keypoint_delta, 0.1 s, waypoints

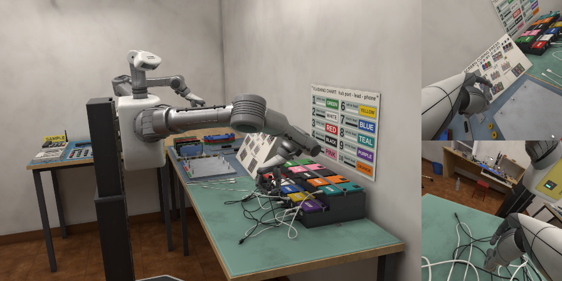R 196 525 1238, 1 99 -14, -100 2 8, 1, tips 18 38 122, 19 64 124, 7 47 80, -11 44 72. L -88 350 1951, 0 100 0, -100 0 -1, 0, tips 27 -86 102, 31 -119 131, 6 -43 70, -10 -41 63. Base. Camera 633, -1 24 97, 100 5 0

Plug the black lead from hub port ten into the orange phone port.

R500501502507499499498500498t500497500i500503500m500499500r500500500 L500500500500500500500500500t500501502i500500500m501500499r500500500 B500500501
